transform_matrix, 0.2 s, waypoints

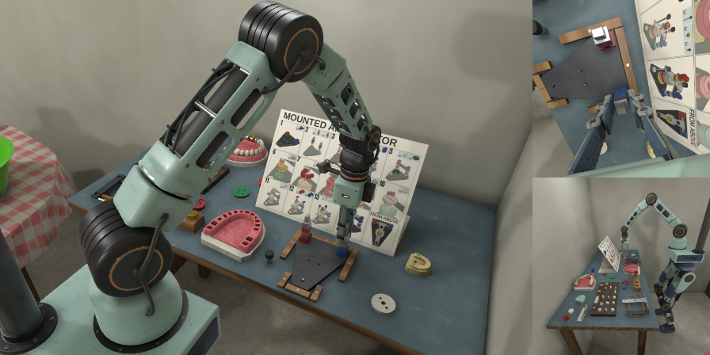R 511 -196 915, 1 0 -100, 100 0 1, 27. Base. Camera -239 -367 1586, 73 39 -56, 47 -88 1
matrix: 0.001 1.000 0.007 0.511 1.000 -0.001 0.003 -0.196 0.003 0.007 -1.000 0.915; gripper: 0.027
base: 0.000 0.000 0.000

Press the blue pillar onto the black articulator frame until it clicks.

matrix: 0.001 1.000 0.006 0.511 1.000 -0.001 0.005 -0.196 0.005 0.006 -1.000 0.915; gripper: 0.034
